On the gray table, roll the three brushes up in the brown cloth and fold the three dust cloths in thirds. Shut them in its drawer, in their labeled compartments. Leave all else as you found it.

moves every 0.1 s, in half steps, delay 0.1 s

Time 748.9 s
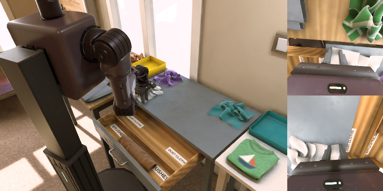C537 R484704505500600501437501422025e466641421 L457704537500600500580500560023e388639483

hold
R498504494498500501497 L496504498498500501497
hold
R498504497498500501497 L498504497500500500497
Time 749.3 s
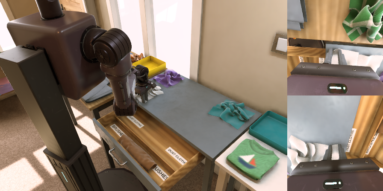C537 R484704505500600501437501422019e467641421 L457704537500600500580500560018e388639483

hold
R498504497500500500497 L498504497498500501497
hold
R498504497498500501497 L498504497500500500497
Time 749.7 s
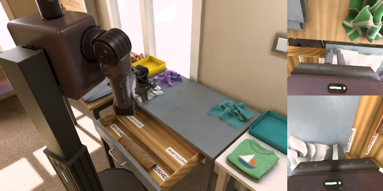C537 R484704505500600501437501422014e466641421 L457704537500600500580500560013e388639483

hold
R498506497500500500497 L498506497499500503497
R500504496
R500504496500500500497 L498506497500500500500
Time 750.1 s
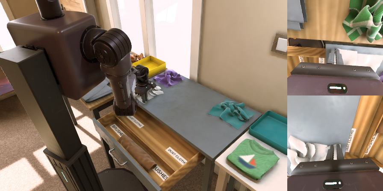C537 R484704505500600501437500422008e466641420 L457704537500600500580500560004e388639483

L498504497500500500497
R499504498498500501497
hold
hold
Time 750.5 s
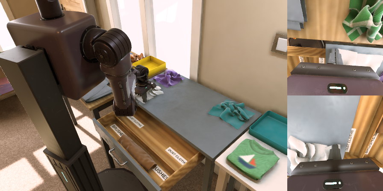C537 R484704505500600500437500422000e466641421 L457704537500600500580500560002e388639483

L496506498
L496506498500500500508
L498504497
R501506497
hold
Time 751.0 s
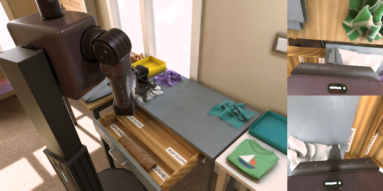C537 R484704505499600500437500422000e466641421 L457704537500600501580499560002e388639483

R501504497 L496506498
hold
L498506497498500501500
hold
L496504498
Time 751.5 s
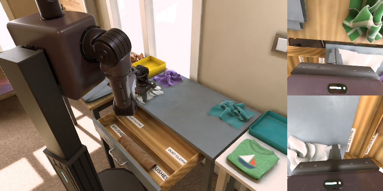C537 R484704505499600500437500422000e466641421 L457704537500600500580500560002e388639483

hold
hold
hold
L498504497500500500505
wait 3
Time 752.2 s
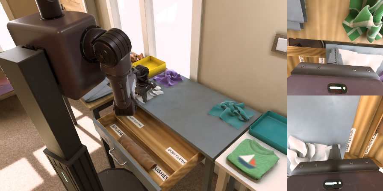C537 R484704505499600500437500422000e466641421 L457704537501600500580499560002e388639483

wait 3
R501488497502500496534
R501480497505498492500
R498486497
R498496497501500497500
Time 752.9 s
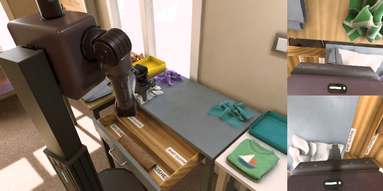C537 R484701504503600502438503422003e469641419 L457704537501600500580499560002e388639483

hold
hold
hold
hold
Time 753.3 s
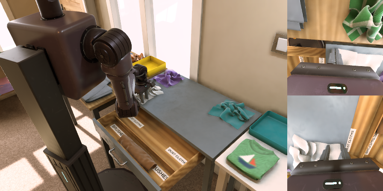C537 R484701504503600502437504422034e469641419 L457704537501600500580499560002e388639483

R497496499
R494496499502500499500
R494496499
R493498497
R494496499
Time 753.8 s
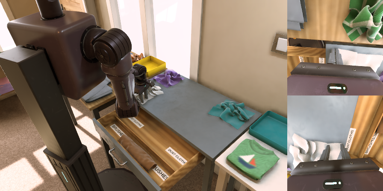C537 R483701504504600503438504422034e469641418 L457704537501600500580499560002e388639483

R496498498502500499500
R496500498
R498504497
R499506498
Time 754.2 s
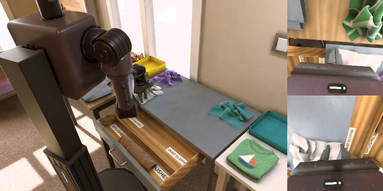C537 R482701504504600503438505422034e469641417 L457704537501600500580499560002e388639483

R499506498
R499506498
R499506498
hold
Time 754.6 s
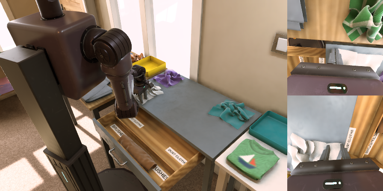C537 R482702504504600503438505422034e468641418 L457704537501600500580499560002e388639483

hold
hold
R500500500
hold
R499502498
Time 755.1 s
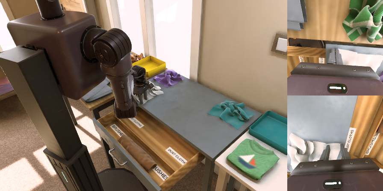C537 R482703504504600503438505422034e467641418 L457704537501600500580499560002e388639483

hold
R499502498
hold
hold
